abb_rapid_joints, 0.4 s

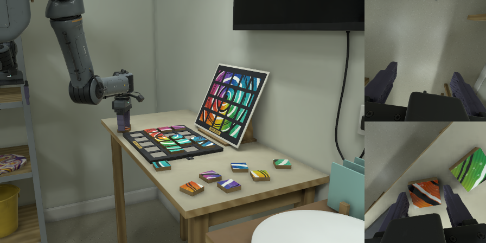R joints 11 8 41 78 -35 -92 -62, 418 -510 824, 0 0 -100, 82 -57 0, 62. L joints 27 -12 -48 81 35 -111 14, 457 -78 967, 0 0 -100, 0 -100 0, 94. Torso joints 611. Base. Camera -1032 -129 1246, 88 -40 -26, -42 -91 -1
T_ROB_R: MoveAbsJ [11.2,8.1,40.7,78.2,-35.0,-92.5,-61.8], vmax, fine, tool0;
T_ROB_R: g_MoveTo 62.0;
T_ROB_L: MoveAbsJ [26.9,-11.9,-47.6,81.1,35.2,-111.5,14.3], vmax, fine, tool0;
T_ROB_L: g_MoveTo 94.0;
Set_torso [610.6];
Set_base [0.0,0.0,0.0];

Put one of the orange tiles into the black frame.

T_ROB_R: MoveAbsJ [10.8,8.4,40.1,77.4,-34.9,-91.2,-61.7], vmax, fine, tool0;
T_ROB_R: g_MoveTo 45.2;
Set_base [0.1,0.0,0.0];
